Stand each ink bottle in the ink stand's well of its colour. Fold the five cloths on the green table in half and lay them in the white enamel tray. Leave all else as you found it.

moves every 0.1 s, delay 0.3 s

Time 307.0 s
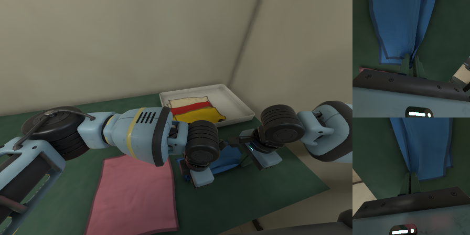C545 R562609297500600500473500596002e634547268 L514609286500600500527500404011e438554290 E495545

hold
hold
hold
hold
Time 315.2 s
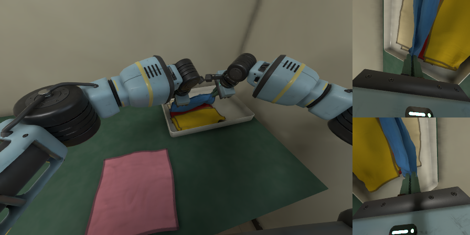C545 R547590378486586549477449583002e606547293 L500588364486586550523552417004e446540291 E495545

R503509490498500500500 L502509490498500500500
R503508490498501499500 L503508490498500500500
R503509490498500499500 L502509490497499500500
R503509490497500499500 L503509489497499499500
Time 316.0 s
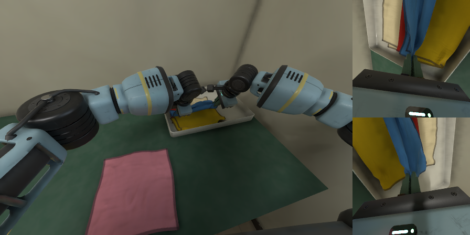C545 R549599369487589544476454586002e611549290 L502596356488589544524546414004e444544291 E495545

R503506491498500499500 L502507491
R503505493498500499500 L502506493498500499500
R502505494 L501504494
R501504496 L501502495
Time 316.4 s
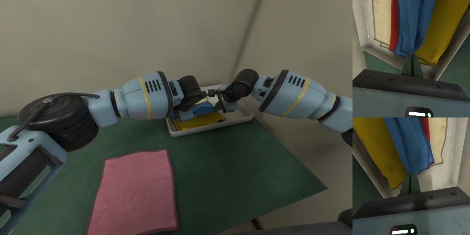C545 R550602364488590541476457587002e614550288 L504599351488590541524543413004e443546291 E495545

R501502497 L500502497
L500501499
hold
hold
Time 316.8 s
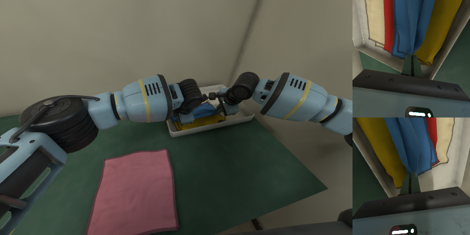C545 R551604361489591540475459588002e615551287 L504601348489591540524541412004e442547291 E495545

hold
R500501501 L499501500
R500502502 L499502501
R500503502 L499503502501500501500
R500503503501500500500 L499503503
R499503504502500500500 L499503503501499500500
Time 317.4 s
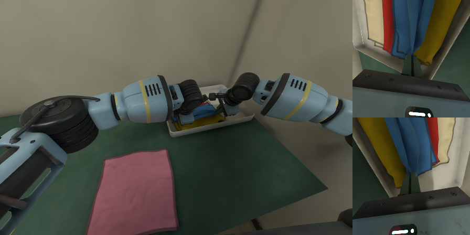C545 R551604361489591540475459588002e615551287 L504601348489591540524541412004e442547291 E495545

R499503503 L499503503501499500500
R500503502501501500500 L498503503501500501500
R500502502 L499502502
R500501501501500500500 L500501501501500500500
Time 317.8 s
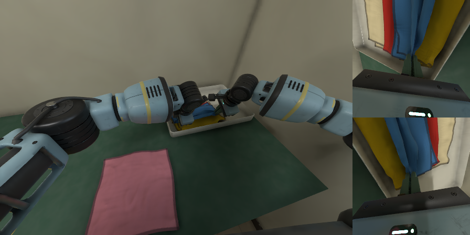C545 R551605362488591541475458587002e614552287 L504603349489591541524542413004e443548291 E495545

L500501500
R501500500
hold
R500500500500500500513 L499500500499500500512
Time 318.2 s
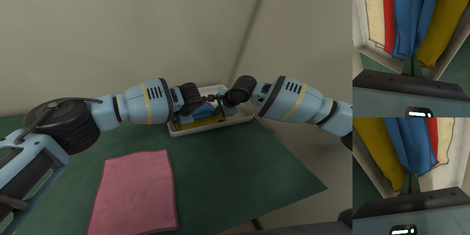C545 R551606363488590542476456587002e614552287 L504604350488590542524544414004e443548291 E495545

hold
R500500500 L500500500500500500500
hold
hold
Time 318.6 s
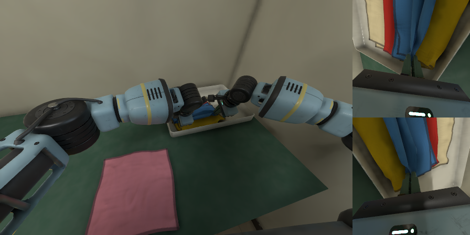C545 R551606363488590542476456586008e614552287 L504604350488590542524544413011e443548291 E495545

hold
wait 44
R500500500500500500511 L500500500500500500511
R500499500 L500499499
R500497499 L500497499e501495501
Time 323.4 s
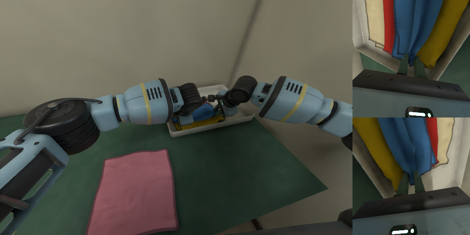C545 R551606363488590542476456586015e614552287 L504604350488590542524544413016e443548291 E495545

R500495498 L501494499
R501492497499500500500e501494500 L501492498
R501489497e502490500 L501490496499500500500
R501488497499500500500e501493500 L500488496498500500500
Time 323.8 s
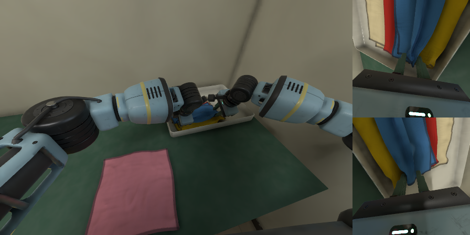C545 R551605363488590542476456586026e615552287 L504603350488590542524544413027e443548291 E495545

R501488496498500500500e501493500 L500487496498500500500
R500486496497500499500e499494501 L500485496498500499500
R497485493496500499500e497493503 L497485493496500499500
R493483490495500499500 L494483491495500499500
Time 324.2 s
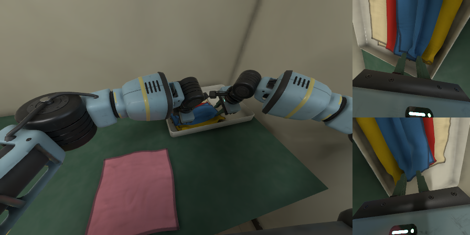C545 R551601361488591541476457587026e615549287 L504598348488591541524542413027e442545291 E495545

R490482487494500498500 L491483489494500498500
R488481486493500498500 L489480487493500498500
R488482486493500498500 L488482486492500498500
R490483488493500498500 L489483488493500498500
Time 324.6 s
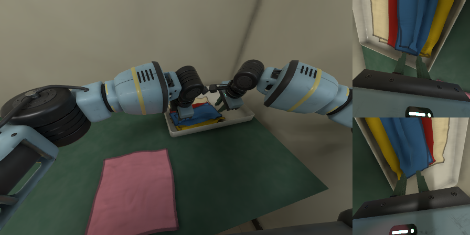C545 R550594358490593535475464590026e614545288 L503591345490593535525537410027e440542291 E495545

R492487491495500499500 L492487491495500499500
R495492494497500499500 L495492494497500500500
R498497497 L498497497498500500500
R500499499499500500500 L499499499
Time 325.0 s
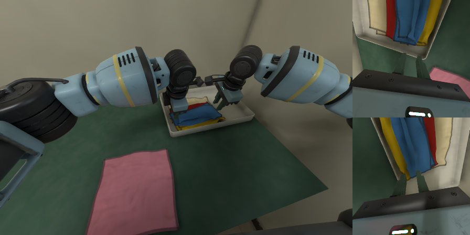C545 R545586352493596525474474593026e610541291 L498583339493596526526526407027e434538291 E495545

R500500500
hold
hold
R497501497 L498501498
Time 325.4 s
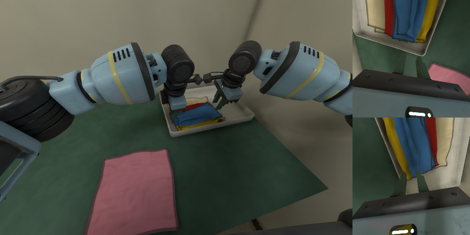C545 R544584351493597523474476594026e609540291 L497582338493597523526524406027e432538291 E495545

R494502493499500500535 L494502494500500500535
R490503487 L489502488499500499500e483500498
R485503481498501499500 L485503482498500499500e478499497
R480504475497501499500 L480504476497501499500
R476505471497501499500 L476505472496501499500
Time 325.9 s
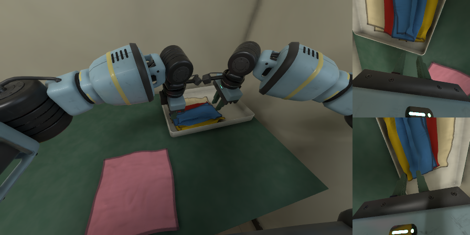C545 R543585350493597523474476594027e609540292 L496582337493597523526524406036e431538290 E495545

R474506468496501499500e489499506 L473505470496501499500
R473506466496501499500e487497507 L473505468496501499500
R473506466496501499500 L473505468496501500500
R473506466496500499500 L473506468496501500500
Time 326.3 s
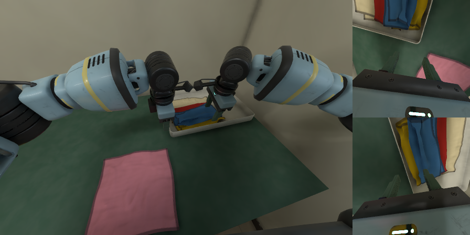C545 R535586339495598520475480595061e606541293 L487584327495598519525520405062e419539288 E495545

R473506467496500500500 L473505468496501499500
R473506467496501500500 L472506468496501499500
R473506466496501499500 L472506468496501499500
R473506466496501499500 L473505469496501500500
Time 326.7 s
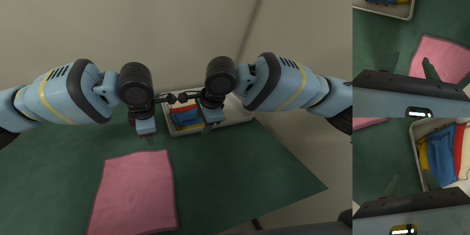C545 R523589324497599515476485596061e600540296 L475586312496599514524515404062e404541283 E495545

R474507468496501499500 L474506470496501500500e473501480
R476507469497501499500 L475507471496501499500
R478509471497501500500 L477508473497501499500
R480511474497501500500 L480510475497500500500
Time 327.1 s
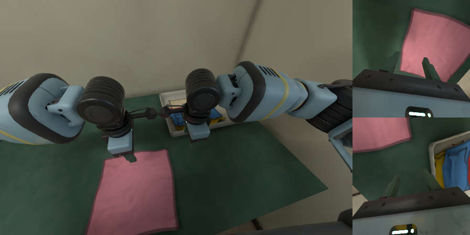C545 R511591309498600509477491597061e590542300 L463589298498600509522509403062e391544275 E495545

R483512477e479504503 L483512479497500500500
R485513479498500500500 L484513481497501500500
R486513480497500500500 L485513481497501499500
R486514481 L486514482
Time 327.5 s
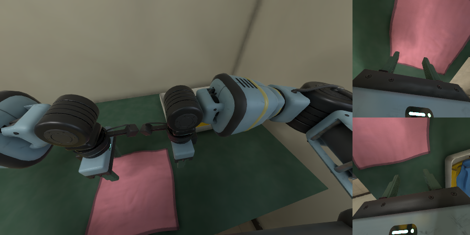C545 R501595296499600505479495598061e579545303 L453593286499600505522505402062e380546265 E495545

R488513483499500500500 L488514485498500500500
R491514486499501499500 L490514487
R493513490 L493513491499500500500
R495512494499500500500 L496512494499501500500
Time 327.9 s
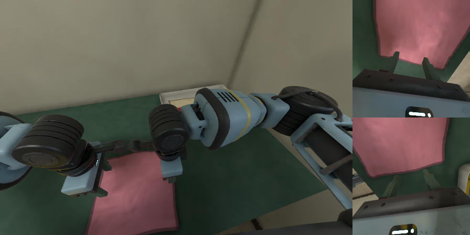C545 R495601287499600502479498598061e571548303 L447599278500600501521501402062e373549256 E495545

R498510497 L498510497
R500508499 L499508499
R500506500 L500505500
R500504501 L500503501
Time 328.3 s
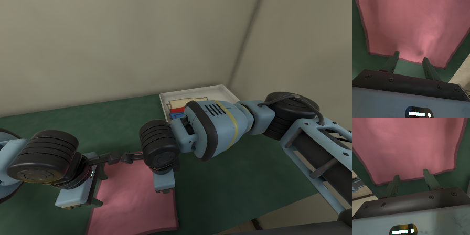C545 R492607282500600501480499598061e566552303 L444605273500600499520499402062e370552252 E495545

hold
L500501500
hold
hold
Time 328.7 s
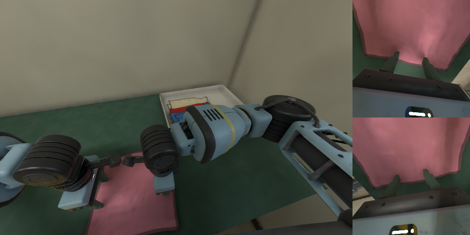C545 R492610282500600501480499598061e566554303 L443607273500600499520499402062e370553251 E495545

R500501500 L500501500
R500502500 L500503500
R500504499 L500505500
R500505499 L500506501
R500506500 L499506501
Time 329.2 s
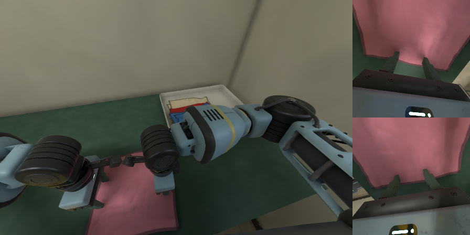C545 R492610282500600501480499598061e566554303 L443608273500600499520499402062e370553251 E495545

R500505500 L499506501
R500504500 L500505501
R500505500 L500505501
hold
